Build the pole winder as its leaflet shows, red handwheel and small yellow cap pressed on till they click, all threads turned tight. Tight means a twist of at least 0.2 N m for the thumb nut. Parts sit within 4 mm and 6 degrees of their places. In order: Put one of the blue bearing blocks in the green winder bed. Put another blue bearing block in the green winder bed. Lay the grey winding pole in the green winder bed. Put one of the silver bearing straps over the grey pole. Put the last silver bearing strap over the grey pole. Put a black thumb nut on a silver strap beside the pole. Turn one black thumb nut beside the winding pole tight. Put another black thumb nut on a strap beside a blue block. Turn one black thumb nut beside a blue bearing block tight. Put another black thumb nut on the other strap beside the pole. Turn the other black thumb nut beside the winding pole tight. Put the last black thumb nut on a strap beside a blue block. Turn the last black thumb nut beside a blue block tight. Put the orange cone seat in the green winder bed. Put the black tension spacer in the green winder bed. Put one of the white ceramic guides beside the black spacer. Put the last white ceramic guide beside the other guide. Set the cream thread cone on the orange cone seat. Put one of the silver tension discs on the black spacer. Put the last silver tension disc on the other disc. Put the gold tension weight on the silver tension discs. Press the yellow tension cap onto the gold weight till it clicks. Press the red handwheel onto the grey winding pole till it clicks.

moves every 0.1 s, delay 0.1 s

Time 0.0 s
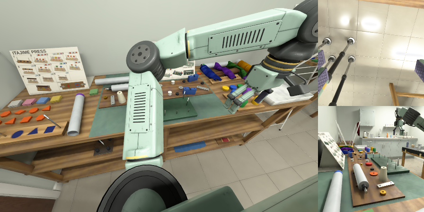C547 R578569314500600500595500530120e493535324 E483547

hold
B501498500
B502494500
B504487500
B506480500
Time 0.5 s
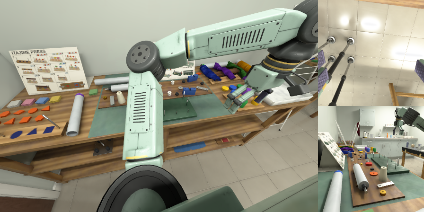C547 R578568314500600500595500530120e493535324 E483547

B508473500
B509468500
B511464500
B512461500
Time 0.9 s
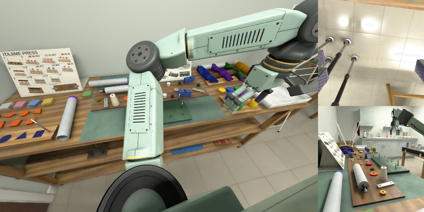C547 R578569314500600500595500530120e491535323 E483547

B513459500
B513457500
B513457500
B513458501
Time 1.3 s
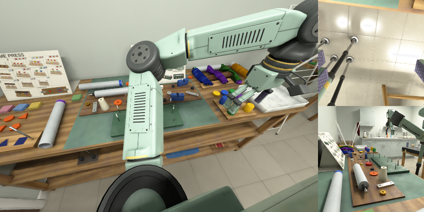C547 R578568314500600500595500530120e491535323 E483547

B512461501
B511465500
B509469500
B508473500
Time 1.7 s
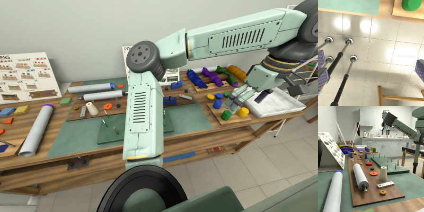C547 R578569314500600500595500530120e491535323 E483547

B506479500
B504486500
B502493500
hold
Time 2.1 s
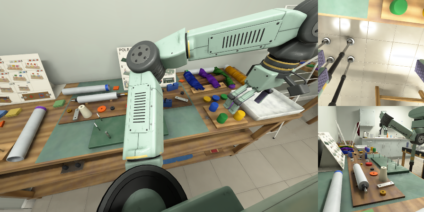C547 R578569314500600500595500530120e493535324 E483547

hold
E503500
E521498
E547496
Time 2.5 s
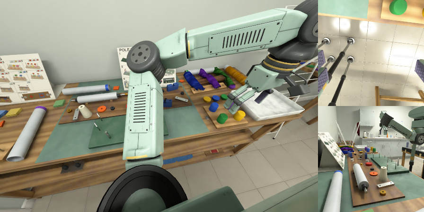C547 R579569314500600500595500530120e493535324 E483547

E570494
E573493
E554495
hold
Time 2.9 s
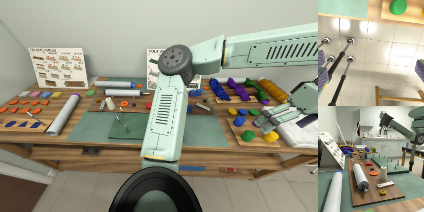C546 R598569290500600500600500504120e519535323 E498545

hold
hold
hold
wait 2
R499503509500496500460
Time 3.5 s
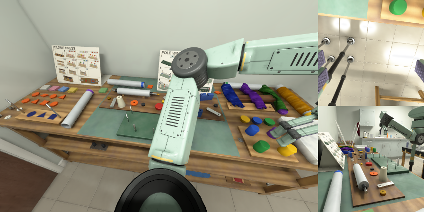C546 R603569284500600500600500497120e525535321 E502545

R498506520500491500460
R496510533500485500460
R495512541500481500460
R494514545500480500460
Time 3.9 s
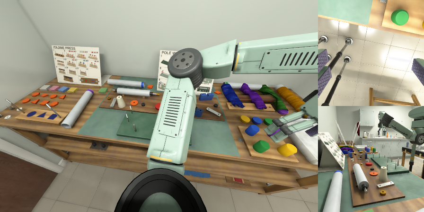C546 R602572291500600500600500509110e521537323 E502545

R494514547500479500460
R494515549500478500460
R495515549500478500463
R494515547501479500500
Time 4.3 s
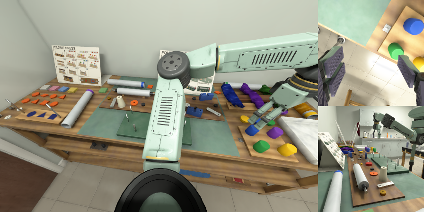C546 R599578311500600499592500539074e513540326 E502545

R494514547501479500500
R494514548501478500500
R495514548501479500500
R495514547501479500500
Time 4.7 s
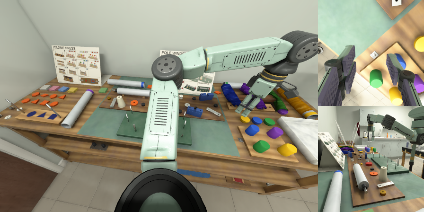C546 R597584331500600499576501565047e509542328 E502545

R494514547500479499500
R494515547500479499500
R494515548501479500500
R495515548501478500500
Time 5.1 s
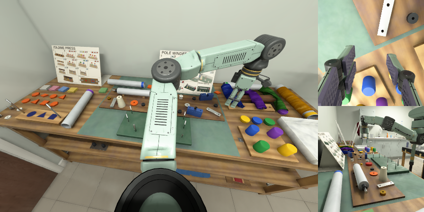C546 R594590351500600499552501585047e508546329 E502545

R495514548501478500500
R495514547501479500500
R495515547501479500500
R495514545501480500500
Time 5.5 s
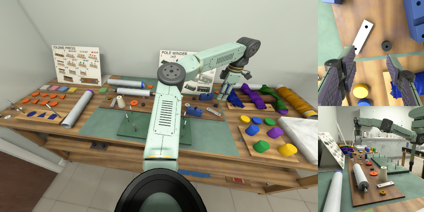C546 R592595368500600499527501596047e513550330 E502545

R496513542501481500500
R497510532501485500500
R498507522501490500500
R500503510
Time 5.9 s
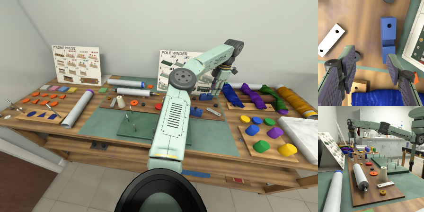C546 R590601388500600499497501600047e523554330 E502545

R501500503501499500500
hold
hold
hold
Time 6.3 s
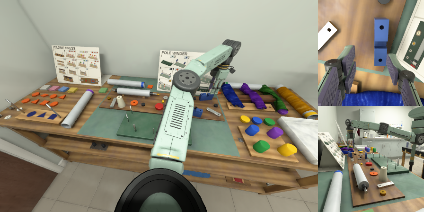C546 R590602390500600500493500600047e525555329 E502545

hold
R501500500
hold
hold
hold
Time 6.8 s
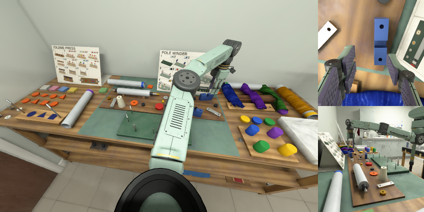C546 R590602390500600500493500600047e525555329 E502545

R497506505
R495512510
R493515511500499500500
R495512509
R497507505
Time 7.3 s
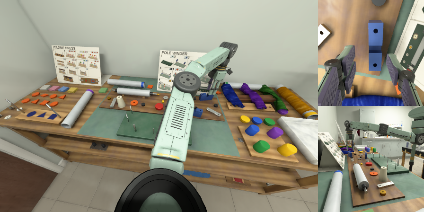C546 R588606393500600500492500600047e526557329 E502545

R499503502
hold
hold
R500506500
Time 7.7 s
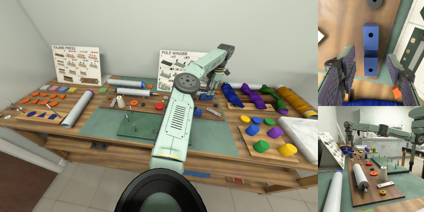C546 R587608395500600500492500600047e526558330 E502545

R499514500
R499520500
R500520501
R500518500
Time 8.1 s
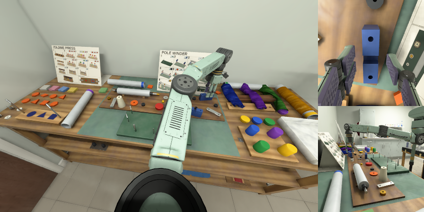C546 R587612395500600500492500600047e524561331 E502545

R500515500
R500507500
hold
R500500500
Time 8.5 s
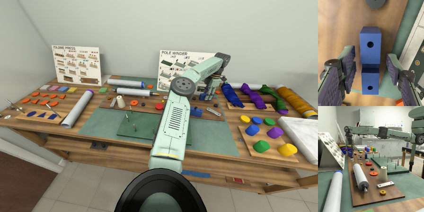C546 R587618395500600500492500600047e523563331 E502545

hold
R500500500501500500460
R500500500501500500460
R500500500500500500460
R500500500499500500461
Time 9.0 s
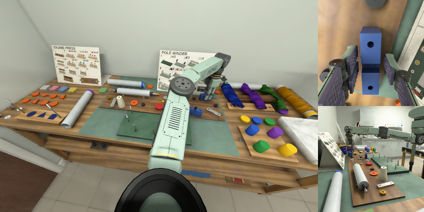C546 R587618395500600501492499600035e523563331 E502545

hold
R500500500500500500500
hold
hold
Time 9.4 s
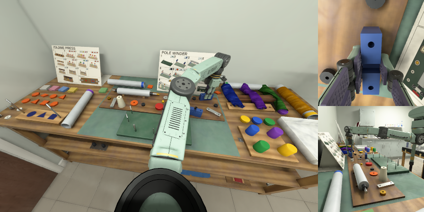C546 R587618395500600500492500600024e523563331 E502545

R500498500
R499490499
R496479498500499500500
R484473493500495500500
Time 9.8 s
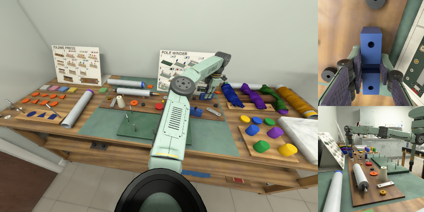C546 R587617395500600500492500600024e523563331 E502545

R471474487500490500500
R458481482500486500500
R453487480499484499500
R451491479499483499500
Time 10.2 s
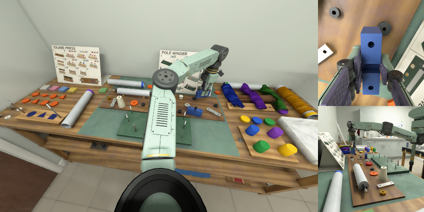C546 R576607390500600501480499598024e507556332 E502545

R450492478499483500500
R450492477499483501500
R450492478498483500500
R450492478498483500500
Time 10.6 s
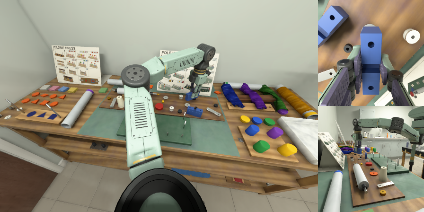C546 R556604381500600502457499590024e482550328 E502545

R450492478499483500500
R451492478499484500500
R451491478499484500500
R450492478499483500500
